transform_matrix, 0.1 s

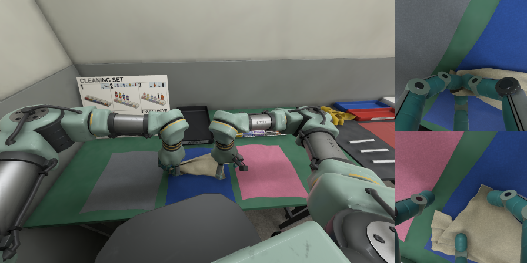R 359 -220 20, 0 -14 -99, 23 96 -13, 75, tips 0 -46 146, 39 22 146, -40 23 146. L 405 -9 28, 3 13 -99, 73 -68 -7, 0, tips 0 8 143, 5 -3 142, -8 -5 142. Base. Head -17 43. Camera 105 -26 503, 70 -22 -68, -30 -96 0
right matrix: -0.972 0.234 -0.001 0.359 0.232 0.963 -0.137 -0.220 -0.031 -0.134 -0.991 0.020; gripper: 0.075; thumb: 0.000 -0.046 0.146; index: 0.039 0.022 0.146; middle: -0.040 0.023 0.146
left matrix: 0.680 0.733 0.032 0.405 0.723 -0.677 0.135 -0.009 0.120 -0.068 -0.990 0.028; gripper: 0.000; thumb: 0.000 0.008 0.143; index: 0.005 -0.003 0.142; middle: -0.008 -0.005 0.142
base: 0.000 0.000 0.000
head: -0.300 0.750

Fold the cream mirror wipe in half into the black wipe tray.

right matrix: -0.972 0.234 -0.019 0.359 0.235 0.963 -0.133 -0.220 -0.013 -0.134 -0.991 0.018; gripper: 0.078; index: 0.042 0.025 0.147
left gripper: 0.013; thumb: 0.000 -0.010 0.131; index: -0.016 0.009 0.124; middle: 0.014 0.008 0.124
head: -0.302 0.750
